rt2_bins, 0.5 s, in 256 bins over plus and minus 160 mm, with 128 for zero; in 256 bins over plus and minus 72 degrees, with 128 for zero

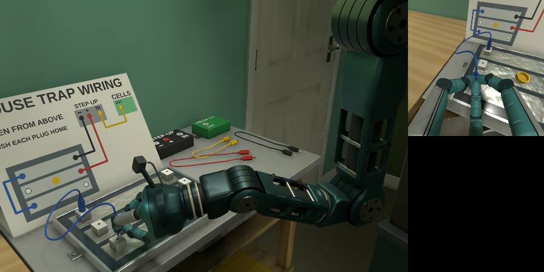R 256 392 85, 68 48 -55, 29 -87 -40, 0, tips 0 -11 151, 10 6 152, -1 1 146. Camera -305 535 510, 80 -46 -40, -50 -87 0

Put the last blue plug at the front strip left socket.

0 128 128 128 128 128 128 252 128 128 128 128 128 128 128 128 128
